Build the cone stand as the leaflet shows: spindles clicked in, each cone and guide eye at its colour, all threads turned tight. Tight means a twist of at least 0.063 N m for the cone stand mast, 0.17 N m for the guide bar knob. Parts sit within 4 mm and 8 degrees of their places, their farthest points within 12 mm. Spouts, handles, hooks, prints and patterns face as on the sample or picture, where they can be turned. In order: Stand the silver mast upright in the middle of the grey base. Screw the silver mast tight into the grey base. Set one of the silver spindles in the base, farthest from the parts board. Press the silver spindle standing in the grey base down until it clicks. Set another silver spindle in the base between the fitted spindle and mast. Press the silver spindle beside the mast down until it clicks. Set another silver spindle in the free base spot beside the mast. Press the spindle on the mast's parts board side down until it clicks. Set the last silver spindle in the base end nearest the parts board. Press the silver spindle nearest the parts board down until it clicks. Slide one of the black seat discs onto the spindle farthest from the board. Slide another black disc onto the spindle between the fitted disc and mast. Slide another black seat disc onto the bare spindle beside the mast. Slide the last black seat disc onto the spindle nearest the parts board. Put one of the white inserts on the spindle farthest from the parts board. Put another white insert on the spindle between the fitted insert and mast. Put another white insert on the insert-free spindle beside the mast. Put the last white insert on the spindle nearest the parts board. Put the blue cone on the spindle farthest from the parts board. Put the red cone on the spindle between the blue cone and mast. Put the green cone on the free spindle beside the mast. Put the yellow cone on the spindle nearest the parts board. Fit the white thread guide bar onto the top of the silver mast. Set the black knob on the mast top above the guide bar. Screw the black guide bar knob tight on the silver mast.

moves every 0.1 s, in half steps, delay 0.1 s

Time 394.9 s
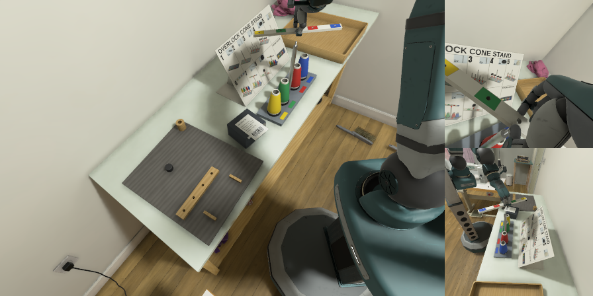C557 R550629453487599499504501600009t518530606i518563608m506544565e570538346

R511536505500502500500
R506522502
hold
hold
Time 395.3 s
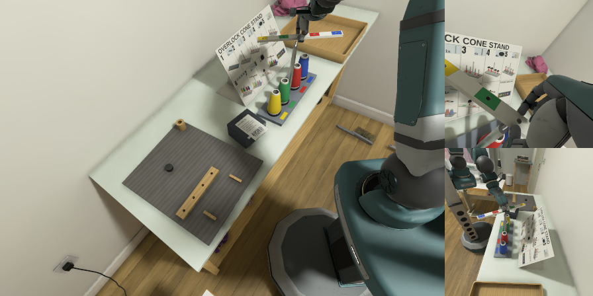C557 R553637455487599500506501600009t518530606i518563608m506544565e571541350

hold
hold
R496504501
R491510502500498500500
R493512502
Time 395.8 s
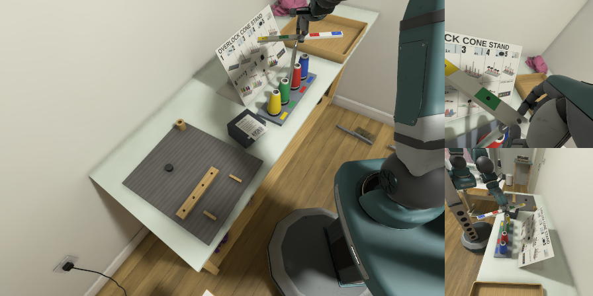C557 R553637455487599500506501600009t518530606i518563608m506544565e571541350

R495510503
R498508501
R498508499
R500508500
